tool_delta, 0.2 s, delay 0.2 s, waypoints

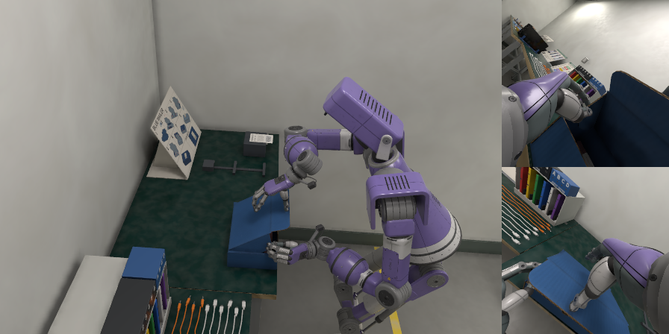R 118 1075 1264, -9 100 -1, -99 -9 -13, 96, tips 15 -8 124, 21 102 125, 4 103 125, -13 104 122. L 117 1172 1173, -97 -8 23, 21 26 94, 0, tips 17 -41 123, 23 -54 123, 4 -51 125, -12 -46 119. Base. Camera 2065, 2 58 82, 100 -4 0

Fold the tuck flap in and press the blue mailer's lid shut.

R500492528500500500500t500499501i500502499m500500500r500499500 L502499502500500500501t495463477i498512495m501518488r500500500 B499500500
